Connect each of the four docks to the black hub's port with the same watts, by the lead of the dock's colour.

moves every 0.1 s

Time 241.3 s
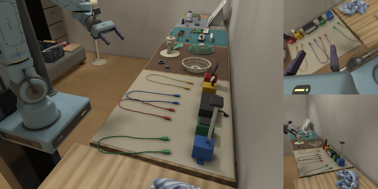C534 R466568446563554444433500426072e386500422

hold
B500504500
B500516500
B500531500
B500544500
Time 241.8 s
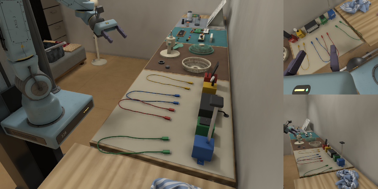C534 R469568455563554444433500426072e388500428

B500552500
B500555501
B500551501
B501542500
B501530500
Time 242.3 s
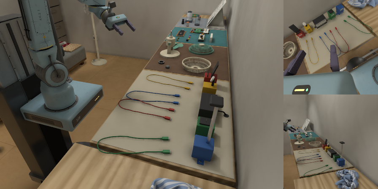C534 R477568478563554444433500426072e398500454

B499514500
hold
hold
hold
hold
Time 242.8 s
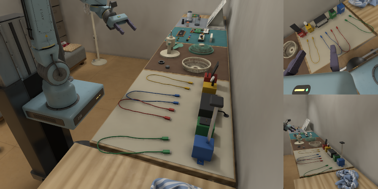C534 R478568481563554444433500426072e398500457

hold
hold
hold
R502502500500500501500
R504505500500499502500
R506509500501499504500
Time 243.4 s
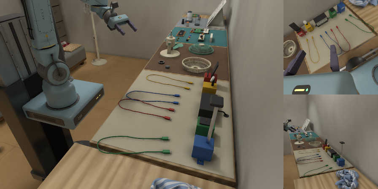C534 R479570482562555444434499425072e399500458

R508512499501499505500
R510515499501498506500
R512517500501497507500
R513519499502497507500
R514522498503497508500
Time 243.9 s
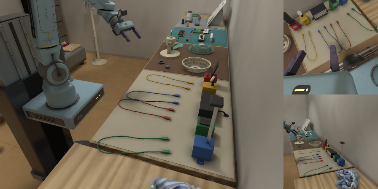C534 R485579481557564448437493422072e404500462

R516524498503497508500e513503513
R517525498504497508500e514504516
R517526498505497507500e515504516
R519526495505497507500e516505516
R520525495505496506500e516506516
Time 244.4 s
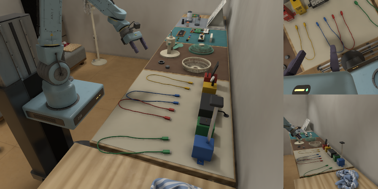C534 R495593479549575457443490418072e413502470

R520524495506496504500e516506517
R521522493506497502500e516507518
R523519492506497501500e515508518
R524517491505496500500e515509519
R525514490505496498500e514510519
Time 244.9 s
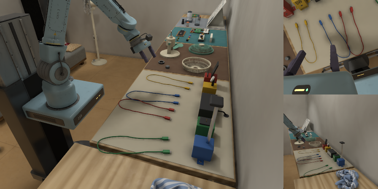C534 R507604475550580468449497414072e421507480

R525509488504496495500e513510519
R525505486503496494500e512510519
R523502485501496494500e511511520
R522500482500496493500e510512520
R519496480499495492500
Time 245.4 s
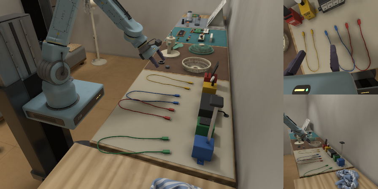C534 R519605468560576474454505411072e428512490

R518493480497495491500
R516490482496496491500
R514488484496496492500
R512486484496495492500e505509514
R510486486495495492500e504509514
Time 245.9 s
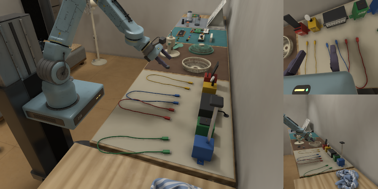C534 R528599457574562476465505407072e431518499

R508486488495496493500e503509514
R505487489495497494500e502509512
R503488491496498495500e501507510
R502491494496498496500
R502493495497498497500
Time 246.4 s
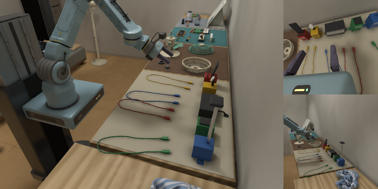C534 R530593452581553475470501405072e432522505

R501495497498499498500
R501497498
hold
hold
hold
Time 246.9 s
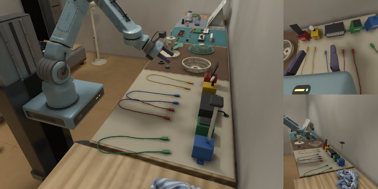C534 R531591452582551475470500404072e433523506

R500510500500500501460
R501521500500499501460
R502535500500499502460
R502545500501499502462
R502552499501498503500
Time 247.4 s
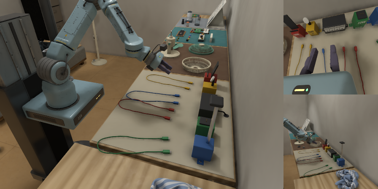C534 R531605452581554476472500404035e442532512

R502554499501498503500
R503553499501498503500
R503550500
R502539500500499502500
R501528500500499502500
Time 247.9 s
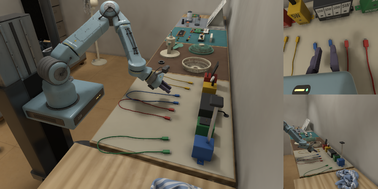C534 R533634451579558479475499403024e458553517

R500517499
R500509500
R500503500
hold
hold
hold
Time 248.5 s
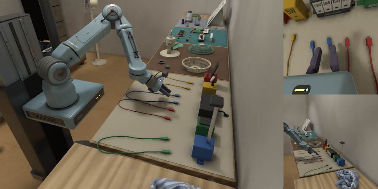C534 R533637451578558479475500403024e461557517

R505506499
R510514497
R515520496
R517521495501500500500
R515518496
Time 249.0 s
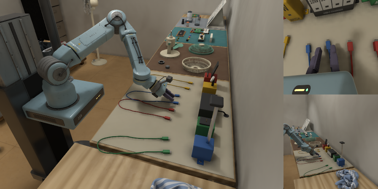C534 R538644450578559479475500403024e467565516

R510513497
R506507499
R503504499
hold
R500500500
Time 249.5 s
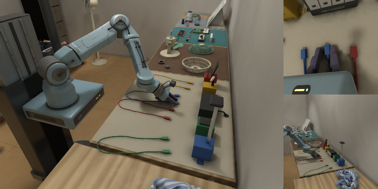C534 R542649448578559480475500403024e470569515

hold
hold
R500500500500500500476
hold
hold
hold
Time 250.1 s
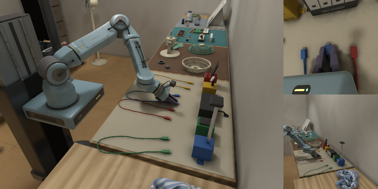C534 R542649448578559480475500403013e470569515

hold
hold
R500498500
R501493498
R504486496500501500500
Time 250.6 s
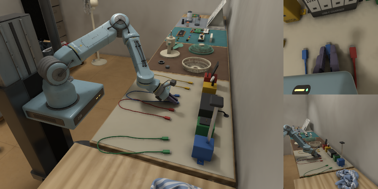C534 R542647448578559480475500403013e469568514

R512482488500503500500
R520482480500504500500
R525491475500504500500
R524500476500504500500
R521504480500503500500
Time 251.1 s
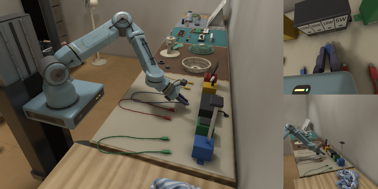C534 R553642437577559474468500405013e474564505

R517503486
R512502492
R509501495
R506500498
hold
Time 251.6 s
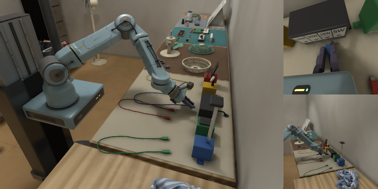C534 R559643434576559474468500405013e478566500

R501500499
hold
hold
hold
R502499499
R505499498
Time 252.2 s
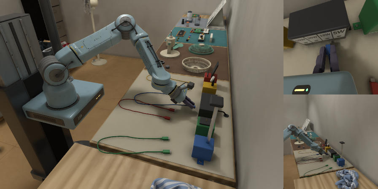C534 R559643433576559474468500405013e479566499

R507500498
R507500498
R507500498
R506500498
R507500498
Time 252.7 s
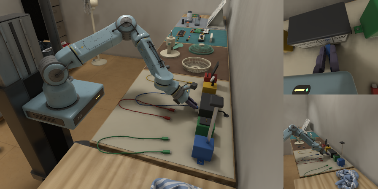C534 R562643432576559474468500405013e480566497

R509500497
R510500496
R511500496
hold
hold
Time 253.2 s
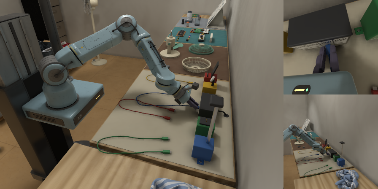C534 R563643432576560475468500405013e481566495

R504500499
R500500500
R499500500
hold
hold
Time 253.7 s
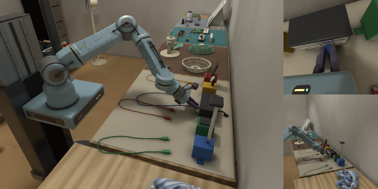C534 R563643432576559474468500405013e481566496

R499499500499500500511
hold
hold
hold
R497497501
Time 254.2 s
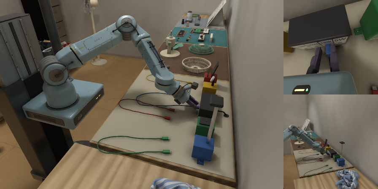C534 R563643432576559474468500405024e480567497

R492490502
R481485504501501500500
R467485506501502500500
R457491508500503500500
R450498509500504501500
